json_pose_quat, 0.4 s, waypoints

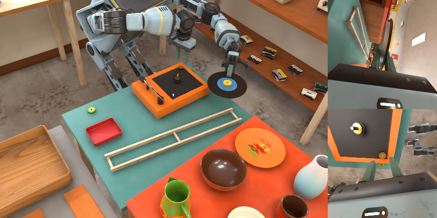R 515 -103 124, 0 0 -100, -100 -4 0, 39. L 765 -73 133, 43 -90 -1, 1 0 100, 13. Camera 1231 -1097 1030, -44 54 -72, 75 66 3
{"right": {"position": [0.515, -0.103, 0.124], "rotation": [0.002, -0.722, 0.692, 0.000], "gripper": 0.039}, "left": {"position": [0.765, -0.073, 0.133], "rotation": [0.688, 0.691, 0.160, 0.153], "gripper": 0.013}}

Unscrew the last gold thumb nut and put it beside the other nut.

{"right": {"position": [0.514, -0.104, 0.074], "rotation": [0.002, -0.710, 0.704, -0.001]}, "left": {"position": [0.764, -0.073, 0.134], "rotation": [0.692, 0.687, 0.159, 0.154], "gripper": 0.000}}
